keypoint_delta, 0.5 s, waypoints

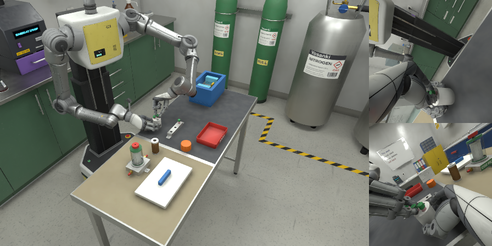R -162 908 1202, 82 42 39, 43 0 -90, 41, tips 14 20 134, 26 77 136, 7 77 136, -11 47 60. L -151 859 1221, -26 86 -44, 88 2 -48, 2, tips 16 -37 134, 17 -62 136, 7 -48 68, -12 -47 60. Base. Camera 937, 0 60 80, 100 0 0

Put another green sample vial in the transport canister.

R500500500507500487494500514t501538488i498482495m498483495r500500500 L500499500504501497496501501t500504500i501497500m500500500r500501500 B500500500
